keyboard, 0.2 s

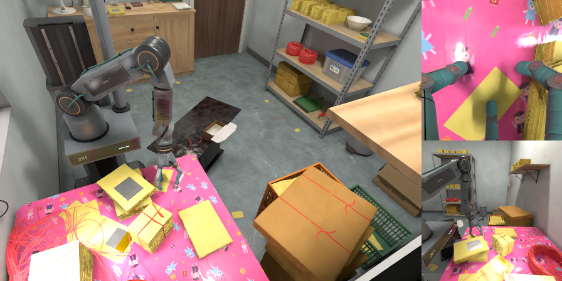R -147 885 658, 5 90 -43, -99 0 -12, 75, tips 0 -46 147, 39 23 147, -40 23 147. Camera 922, 4 68 73, 100 -6 0

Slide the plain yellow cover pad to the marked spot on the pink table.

> f4 s1
